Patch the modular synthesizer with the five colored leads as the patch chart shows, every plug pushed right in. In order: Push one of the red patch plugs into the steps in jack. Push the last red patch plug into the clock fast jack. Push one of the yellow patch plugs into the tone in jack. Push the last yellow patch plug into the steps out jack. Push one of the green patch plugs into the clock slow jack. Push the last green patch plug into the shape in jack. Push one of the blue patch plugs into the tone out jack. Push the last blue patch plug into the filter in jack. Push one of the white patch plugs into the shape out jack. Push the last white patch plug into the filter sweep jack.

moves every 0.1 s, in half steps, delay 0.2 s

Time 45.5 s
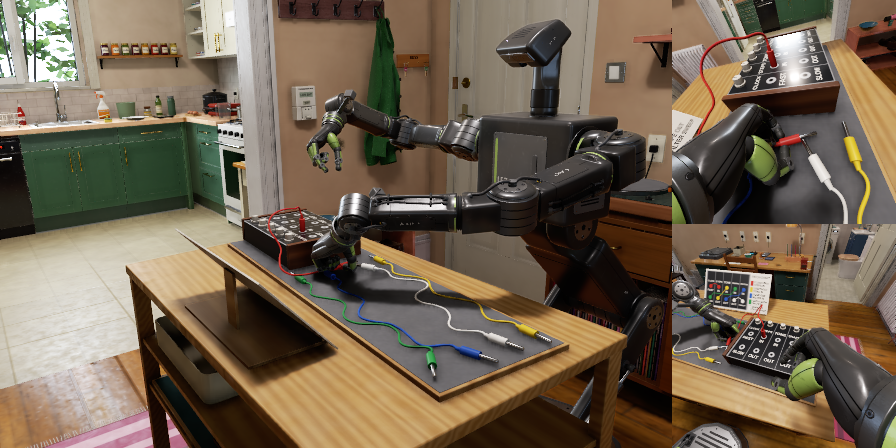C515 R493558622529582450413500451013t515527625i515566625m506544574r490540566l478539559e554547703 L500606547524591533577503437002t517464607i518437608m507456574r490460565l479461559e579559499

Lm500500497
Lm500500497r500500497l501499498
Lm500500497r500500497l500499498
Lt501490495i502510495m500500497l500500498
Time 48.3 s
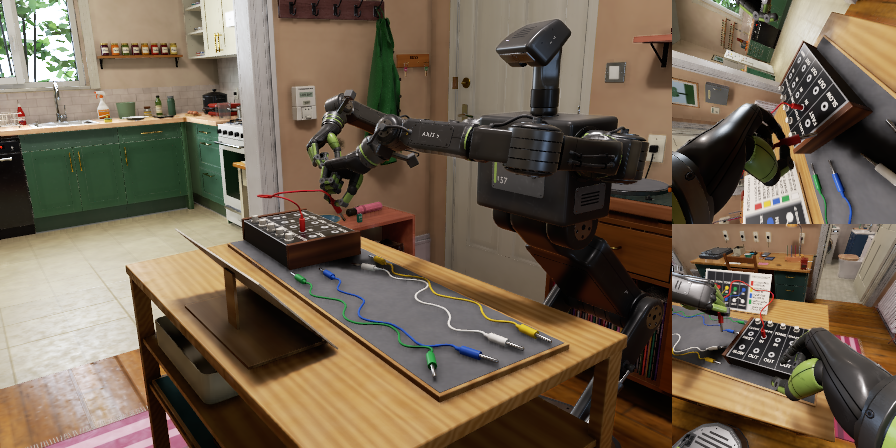C515 R493558622529582450413500450013t515527625i515566625m506544574r490540566l478539559e554547703 L494569555453586478556510418001t518464606i518440608m507455563r490457556l478458551e584531491

L473500536478508530500
L470508532478508528500
L470514526476506528500
L473522518476508530500
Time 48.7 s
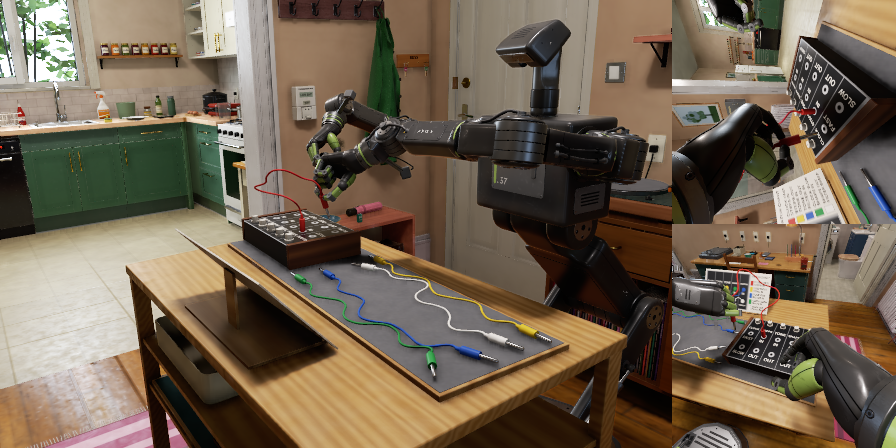C515 R493558622529582450413500451013t515527625i515566625m506544574r490540566l478539559e554547703 L487568562435569468549507413001t518464606i518440608m507455563r490457556l478458551e580529498

L481526508478508528500i501506497
L488524501482506524500t500495498
L496518498485504519500
L500508498491504511500
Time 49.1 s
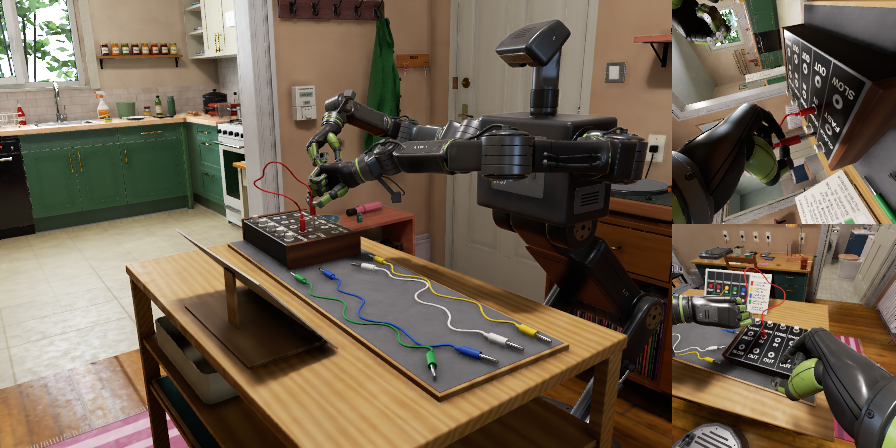C515 R493558622529582450413500451013t515527625i515566625m506544574r490540566l478539559e554547703 L480572566421549463544502410001t518464606i518440608m507455563r490457556l478458551e576536502

L502500498496502504500
hold
hold
hold
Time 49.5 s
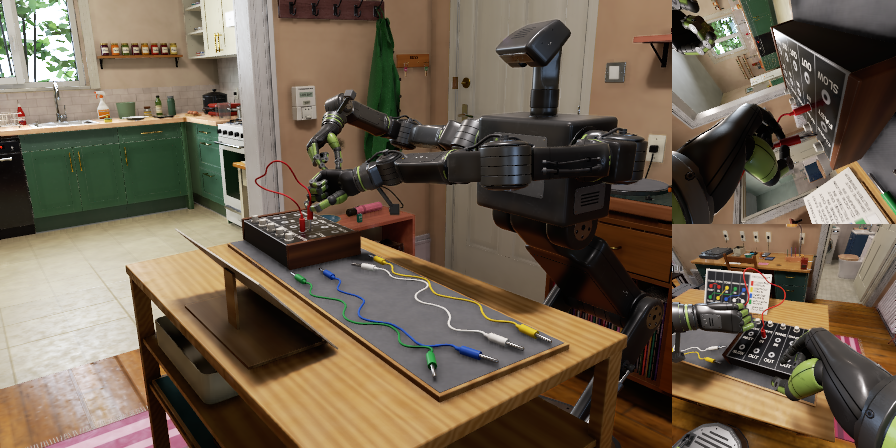C515 R493558622529582450413500450013t515527625i515566625m506544574r490540566l478539559e554547703 L480574565417541462542500409001t517464606i518441608m507455563r490457556l478458551e576540502

L506504500510500501500
L510510499518500501500
L510510497514500501500
L506508500
L504510502500500500500
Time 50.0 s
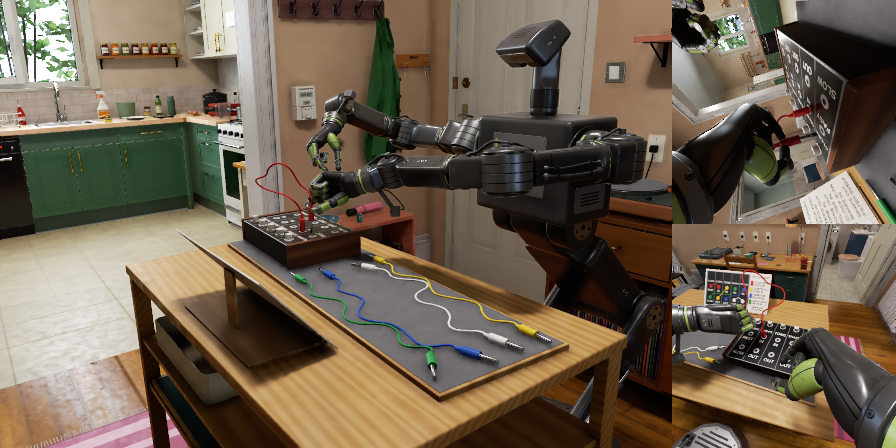C515 R493558622529582450413500451013t515527625i515566625m506544574r490540566l478539559e554547703 L480575566417543464542506409001t517464606i518441608m507455563r490457556l478458551e577544500

L502510500
L502510500
L502510500
L502506500
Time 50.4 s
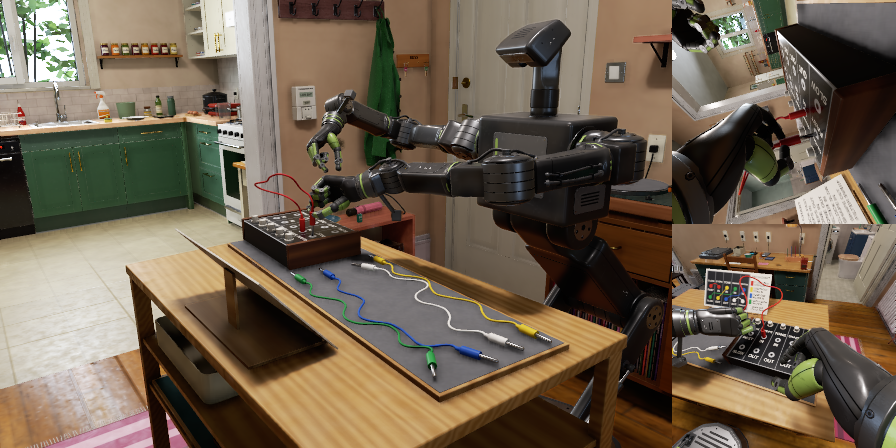C515 R493558622529582450413500450013t515527625i515566625m506544574r490540566l478539559e554547703 L481577566417544465542508410001t517464606i518441608m507455563r490457556l478458551e577546500

hold
hold
hold
hold
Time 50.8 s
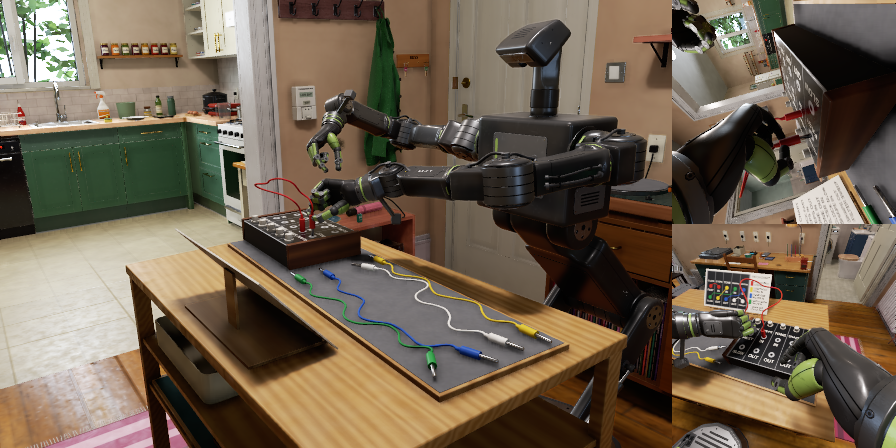C515 R493558622529582450413500451013t515527625i515566625m506544574r490540566l478539559e554547703 L481579566417544465542508410001t517464606i518441608m507455563r490457556l478458551e577548500

L502502498
L502506498t501496498i501505498
Lt500499499i500502499
Lt500501500i500499500
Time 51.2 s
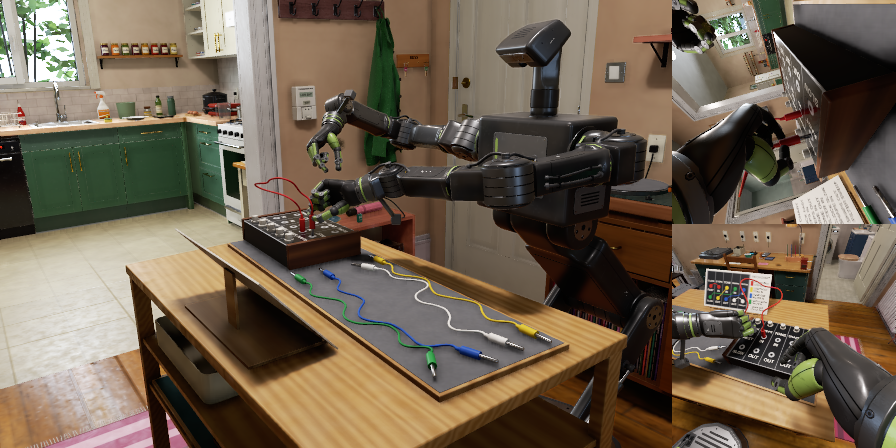C515 R493558622529582450413500451013t515527625i515566625m506544574r490540566l478539559e554547703 L481579566417544465542508410001t517464606i518441608m507455563r490457556l478458551e577548500

L502502498t500504502i499497500
Lt500505501i499495500
Lt500507500i499493500m500501505r500502503l500502504
Li500496500m500502507r500504505l500501503
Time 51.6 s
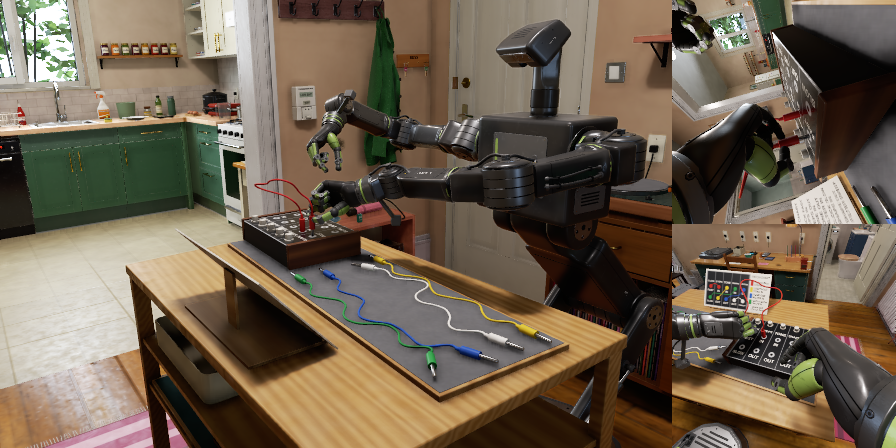C515 R493558622529582450413500451013t515527625i515566625m506544574r490540566l478539559e554547703 L480580566417544465542508410006t517468607i518437608m507455563r490457556l478458551e577549500

Lt501503500i500498500m500501509r500501505l501502506
Lr500501503l500501503
Lm500499504r500500502l500500503
Lr500500502l500500502
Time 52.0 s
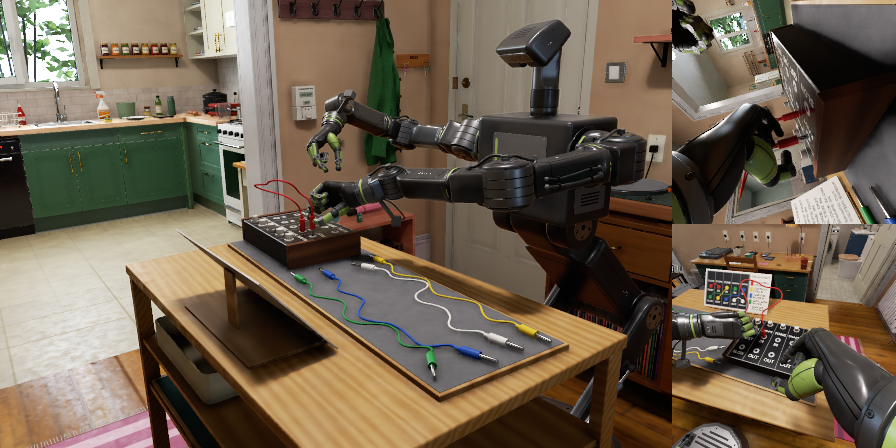C515 R493558622529582450413500450013t515527625i515566625m506544574r490540566l478539559e554547703 L480580566417544465542508410012t517472607i517433608m507457572r490459561l479460556e577549500

Lr500500502
L502498500502500498500m500500501r500500502l501500502
L498498498505500490500r500500502e494472506
L494496496508500479500r500500502
L494496496512500475500r500500502l500501501
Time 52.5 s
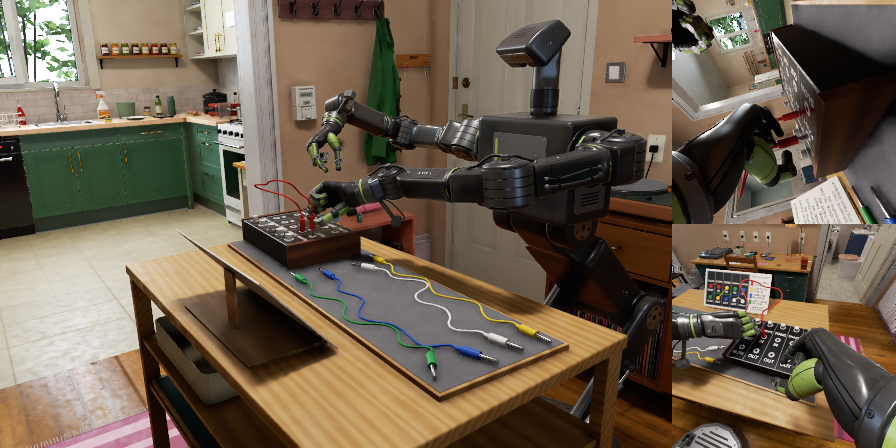C515 R493558622529582450413500450013t515527625i515566625m506544574r490540566l478539559e554547703 L480580566417545466542508410013t518473607i517433608m507456574r490459564l478460558e577548500

L496496498512500473500t500495500i500505500
L498496496512500473500
L498494496512500475500i501505500
L500496496507500485500t500500499i501505500
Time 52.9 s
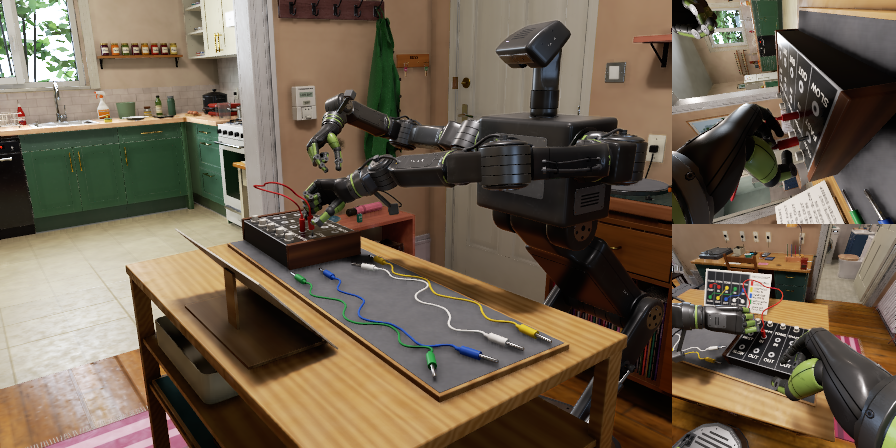C515 R493558622528582450413500451013t515527625i515566625m506544574r490540566l478539559e554547703 L479581566427561470543507410012t518472607i517434608m507456573r490460566l479461560e576539503

Lt500503499i501505500
Li500505500
Li500505500
Li500501499
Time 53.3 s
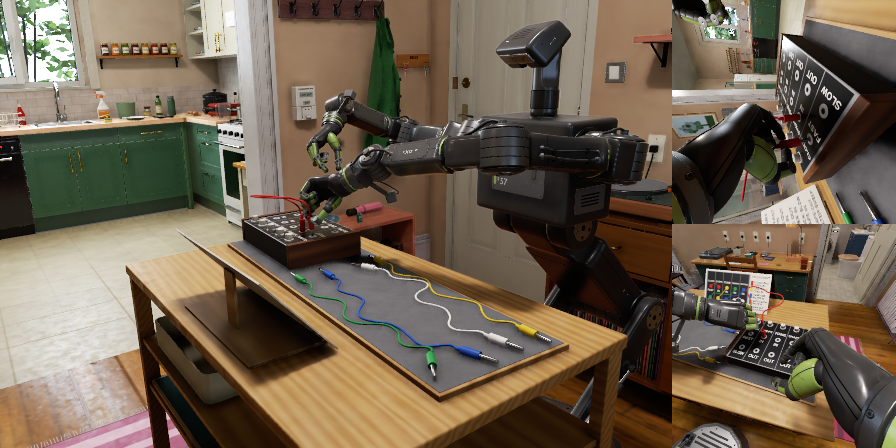C515 R493558622528582450413500451013t515527625i515566625m506544574r490540566l478539559e554547703 L479581566434570473544506410006t518470606i519441608m507456573r490460566l478461560e575533505

Lt500496499i501503498r500500499l500500499
Lt500492498i501507496m500500498r500500497l501500498
Lt501488496i502510494m500500497l501500497
Lt501489495i502511494r500500497
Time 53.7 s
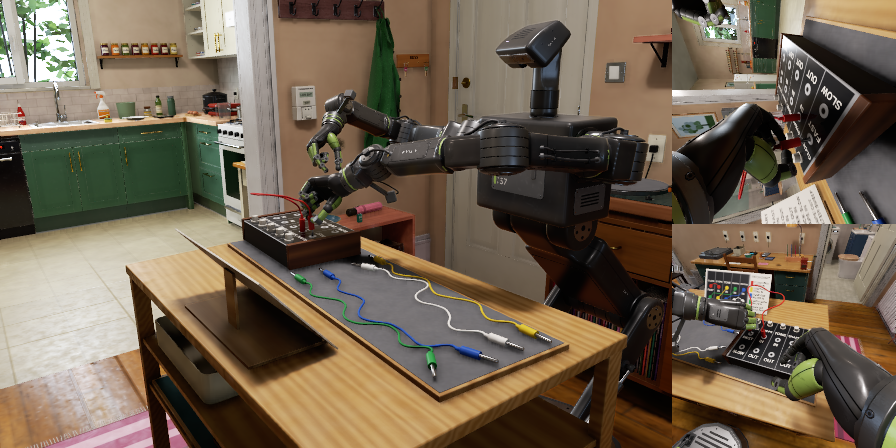C515 R493558622529582450413500451013t515527625i515566625m506544574r490540566l478539559e554547703 L479581566434570473544506410006t518471606i519443608m507456573r490460566l478461560e575533505

Lt501489495i502511494m500500497r500500497l501499497
L502500498502500500500i502512494m500500497
Lm500500497r500500497l501499498
Lt501489494i500514492m500500497r500500497l500500498
